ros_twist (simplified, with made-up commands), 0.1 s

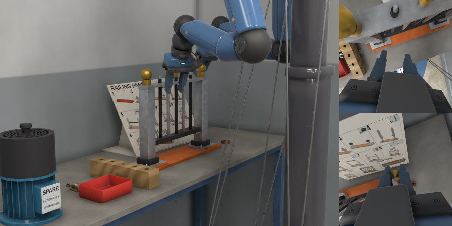R 464 -281 296, 49 -5 -87, -16 -99 -4, 19. L 306 117 279, 33 -18 -93, -48 -88 0, 38. Base. Camera -681 1491 483, 58 -79 -17, -81 -59 -1

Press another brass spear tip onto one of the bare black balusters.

right_twist: {linear: {x: 0.000, y: 0.226, z: 0.092}, angular: {x: 0.03, y: -0.01, z: 0.10}}
right_gripper: {position: 0.000}
left_twist: {linear: {x: 0.000, y: 0.000, z: 0.000}, angular: {x: 0.00, y: 0.00, z: 0.00}}
left_gripper: {position: 0.038}
cmd_vel: {linear: {x: 0.000, y: 0.000}, angular: {z: 0.00}}
